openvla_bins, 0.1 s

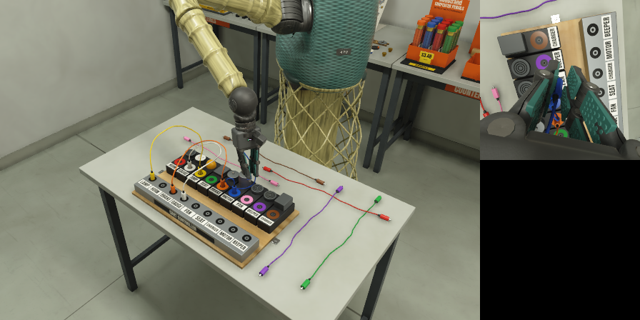R 32 33 1308, 10 90 43, -93 24 -29, 14. Base. Camera 1034, -1 -80 -60

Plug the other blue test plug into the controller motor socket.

123 140 113 142 126 133 0 128 128 128
